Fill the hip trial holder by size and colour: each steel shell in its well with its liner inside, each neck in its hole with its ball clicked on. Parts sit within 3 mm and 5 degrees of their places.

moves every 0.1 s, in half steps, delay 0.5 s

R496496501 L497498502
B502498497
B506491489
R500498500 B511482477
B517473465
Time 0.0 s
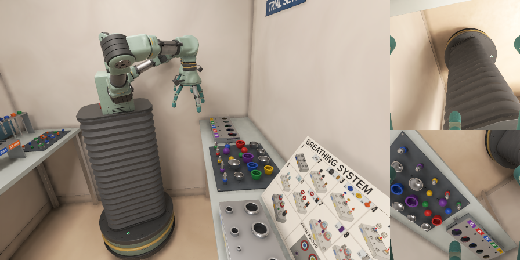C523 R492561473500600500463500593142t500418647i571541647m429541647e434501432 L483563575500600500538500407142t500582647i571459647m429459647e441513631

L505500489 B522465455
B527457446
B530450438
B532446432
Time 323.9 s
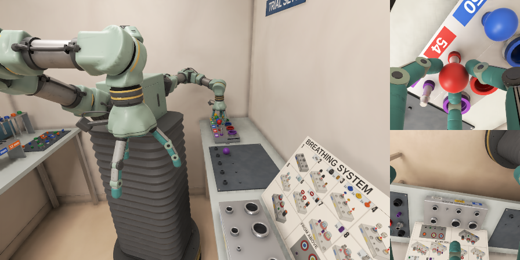C523 R465561349500600500531500595142t500418647i571541647m429541647e395501355 L533621573500600500531500595034t500523646i522487647m478487647e481549619

L499498498
L498498497
hold
hold
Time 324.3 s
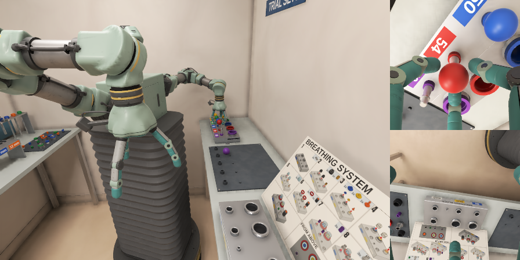C523 R465561349500600500531500595142t500418647i571541647m429541647e395501355 L533621573500600500531500595041t500528646i525485647m475486646e481549619

hold
L498480501
L498462501
L498450501
L497452499
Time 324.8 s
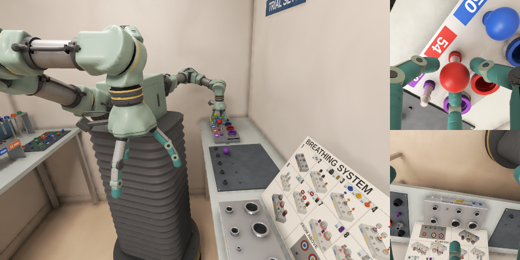C523 R465561349500600500531500595142t500418647i571541647m429541647e395501355 L533621573500600500531500595043t500529646i525485647m475486646e481549619

L497466499
hold
hold
L498498501
hold
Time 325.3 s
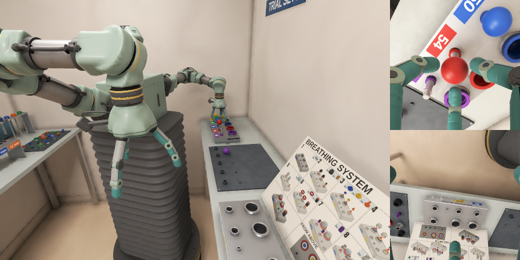C523 R465561349500600500531500595142t500418647i571541647m429541647e395501355 L533616573500600500531500595043t500529646i525485647m475486646e481548619

Lt500497500i496502500m503502500
Lt500496500i495503500m504502500
Lm504502500
Lt500496501i495503500m504502500
Lt500496501i495503500m504502500
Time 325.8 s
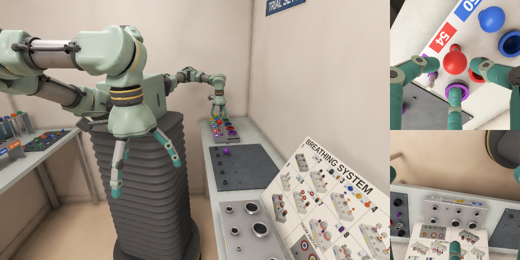C523 R465561349500600500531500595142t500418647i571541647m429541647e395501355 L533612573500600500531500595043t500529646i525485647m475486646e480548619

Lt500496500i495503500m504502500
Lt500494500i495503500m504502500
Lt500494500i495503500m504502500
Lt500495500i495503500m504502500
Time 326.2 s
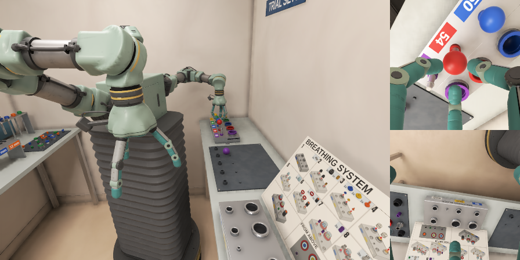C523 R465561349500600500531500595142t500418647i571541647m429541647e395501355 L533612573500600500531500595034t500525646i521488647m478488646e480548619

Lt500494500i495503500m504503500
Lt500494500i495503500m504503500
Lt500495500i495503500m504503500
Lt500494500i495503500m504502500
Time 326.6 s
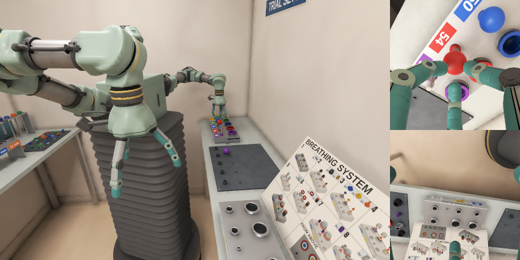C523 R465561349500600500531500595142t500418647i571541647m429541647e395501355 L533612573500600500531500595022t500519647i515491647m483490647e480548619

Lt500494500i495503500m505502500
Lt500494500i496503499m505502500
Li497502499m505503500
Lt500497499m505503500
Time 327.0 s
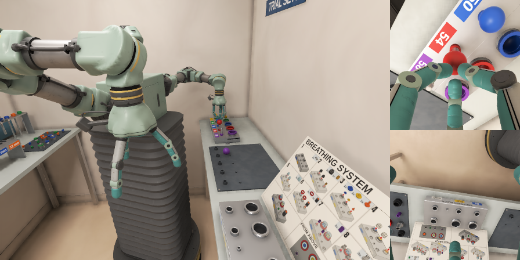C523 R465561349500600500531500595142t500418647i571541647m429541647e395501355 L533612573500600500531500595009t500512647i510494647m487493647e480548619

L498504501t500494497i494505496m505503497
L500512500t500495497i494504497m504503497
L500520500
L498526501t500494497i493505496m505503497
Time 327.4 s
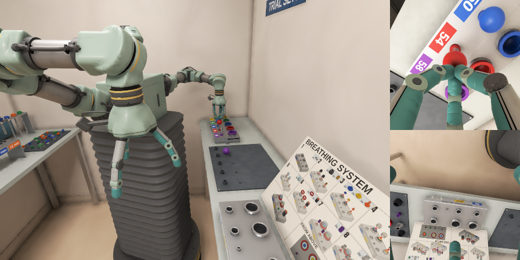C523 R465561349500600500531500595142t500418647i571541647m429541647e395501355 L533612573500600500531500595000t500507648i506496648m492495647e480548619

L498534501
L499538503
L499536503t500482489i479514484m521512485
Lt500471479i466522467m534520468
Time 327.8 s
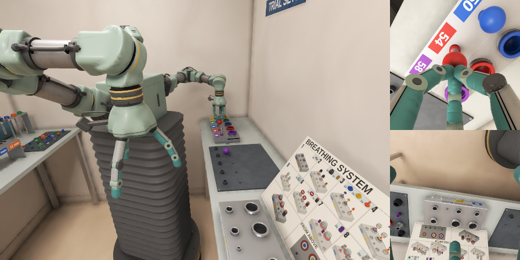C523 R465561349500600500531500595142t500418647i571541647m429541647e395501355 L533614573500600500531500595000t500506648i506496648m493496647e480548619

L499528503t500465471i460525454m539523456
Li460525455m538523457
Lm538522459
Lt500466473i461525456
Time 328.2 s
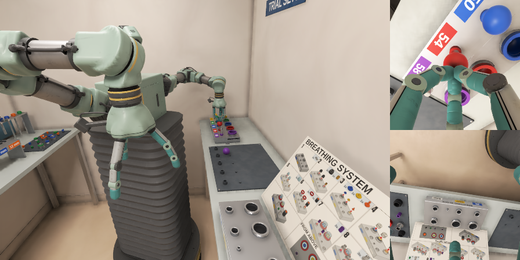C523 R465561348500600500531500595142t500418647i571541647m429541647e395501354 L533616572501600500531499595000t500506647i505495647m493495647e481548619

L499516503t500474480i467521467m531519469
L499498503t500499494i491507489m509505490
L501484494498504501500t500523500i518492499m483491500
L499472481500510500500t500528501i525487501m477486502
L498470448500520500500
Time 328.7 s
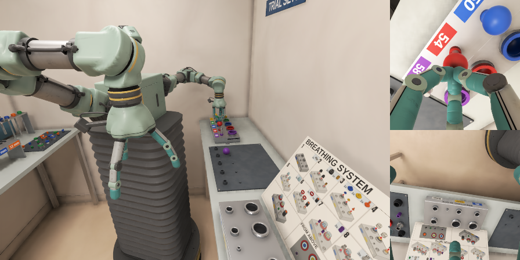C523 R465561349500600500531500595142t500418647i571541647m429541647e396501354 L533617572501600500531499595000t500504646i504495646m494496645e481548619

L497480412500528500500
L499490386500534500500
L501496378500534500500e599532443
L502498377500534500500e603524434
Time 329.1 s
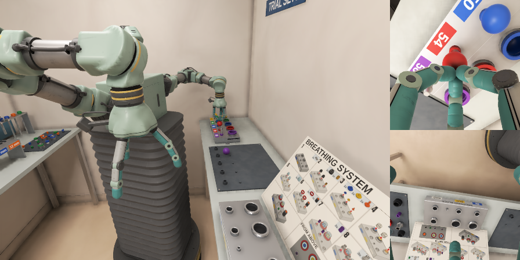C523 R466561349500600500531500595142t500418647i571541647m429541647e395501354 L534616572500600500532500595012t500516645i511494644m489494644e481548619

L502496377499534498500e601522425
L501496378500536500500
L501498378500534500500
L501502378500534500500
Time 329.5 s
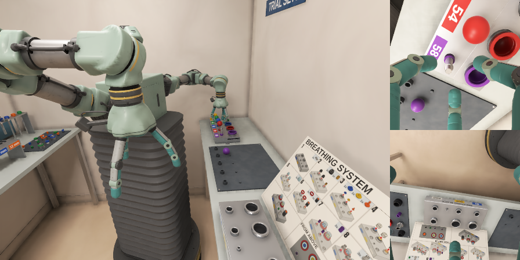C523 R465561349500600500531500595142t500418647i571541647m429541647e395501355 L534613556500600500548500588051t500533646i529483647m472483647e491552614

L501508378499534498500
L500526391497534499500
L500544405498532501500
L499556435500528500500
